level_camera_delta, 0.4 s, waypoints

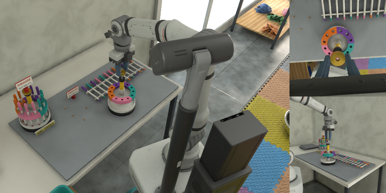R -50 794 951, 0 100 0, 64 0 77, 35. Base. Camera 1033, 4 70 71, 100 -6 0

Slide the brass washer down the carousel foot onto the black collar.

R500517500500500500496 B500500500
